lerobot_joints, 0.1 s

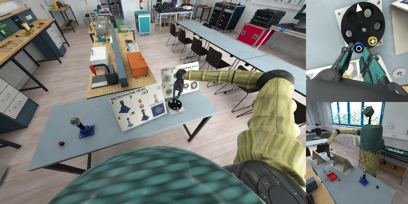R joints 91 55 69 98 88 70 -115, 750 -350 952, 0 0 -100, 37 93 0, 26. Torso joints 812. Base. Head -10 50. Camera 126 -14 1656, 63 -11 -77, -17 -98 0
{"j1.pos": 90.9, "j2.pos": 55.2, "j3.pos": 68.9, "j4.pos": 97.8, "j5.pos": 87.7, "j6.pos": 69.6, "j7.pos": -115.3, "grip.pos": 24, "t1.pos": 812.2, "forward.pos": 0.0, "left.pos": 0.0, "turn_left.pos": 0.0, "pan.pos": -10.1, "tilt.pos": 50.0}

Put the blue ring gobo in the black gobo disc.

{"j1.pos": 90.2, "j2.pos": 54.9, "j3.pos": 68.5, "j4.pos": 97.4, "j5.pos": 87.2, "j6.pos": 68.6, "j7.pos": -114.6, "grip.pos": 0, "t1.pos": 812.3, "forward.pos": 0.0, "left.pos": 0.0, "turn_left.pos": 0.0, "pan.pos": -10.0, "tilt.pos": 50.0}
